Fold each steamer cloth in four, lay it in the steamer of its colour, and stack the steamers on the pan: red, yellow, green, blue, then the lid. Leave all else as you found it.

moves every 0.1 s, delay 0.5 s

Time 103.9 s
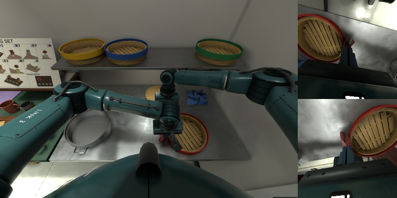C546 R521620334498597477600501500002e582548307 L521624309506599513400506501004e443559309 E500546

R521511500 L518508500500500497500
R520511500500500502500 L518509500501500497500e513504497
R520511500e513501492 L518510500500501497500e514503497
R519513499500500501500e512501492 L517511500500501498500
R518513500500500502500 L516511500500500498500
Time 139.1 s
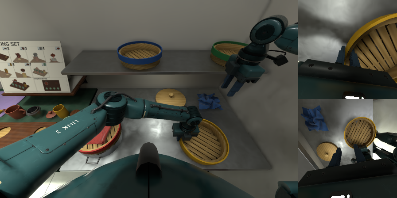C546 R579575333500600500500500400039e624529273 L542643312499600501600501500015e472563302 E500546

L500503500
L500505500
L501504500
L501504500
L501504500
L500504500
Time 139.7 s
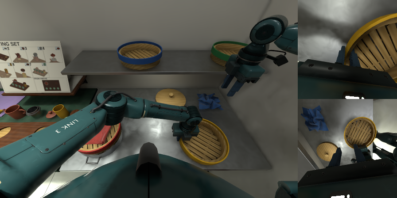C546 R579575333500600500500500400039e624529273 L542643312499600501600501500015e472563302 E500546

L500503500
L500504500
L500505500500500500500
L500499500
hold
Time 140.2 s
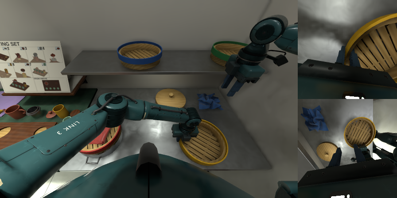C546 R579575333500600500500500400039e624529273 L542646312499600501600501500015e472565301 E500546

hold
hold
hold
hold
L500501500500500500523
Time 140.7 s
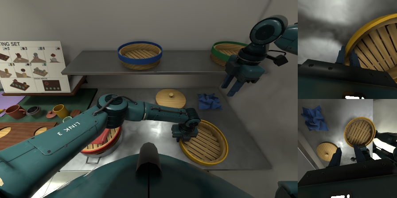C546 R579575333500600500500500400039e624529273 L542647313500600500600500500015e472565301 E500546

hold
L500501500
hold
hold
hold
L500490500
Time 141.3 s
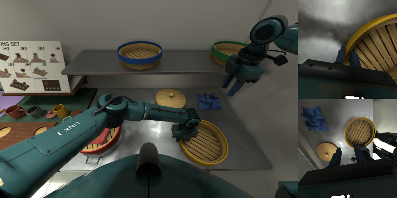C546 R579575333500600500500500400039e624529273 L542647312500600500600500500022e472565301 E500546

L500479500
L499467500
L499460499
L497459500500497501500
L494462500500493501500e491477509
